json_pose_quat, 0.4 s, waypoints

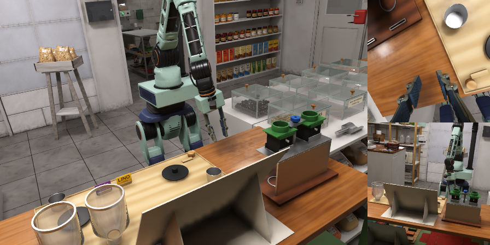R 421 9 123, 8 20 -98, -17 -96 -21, 39. Base. Camera 1256 -618 647, -80 45 -41, 52 85 -8
{"arm": {"position": [0.421, 0.009, 0.123], "rotation": [0.105, -0.990, 0.090, -0.031], "gripper": 0.039}, "base": [0.000, 0.000, 0.000]}

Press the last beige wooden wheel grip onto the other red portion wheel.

{"arm": {"position": [0.379, -0.036, 0.105], "rotation": [0.115, -0.954, 0.245, 0.131]}}
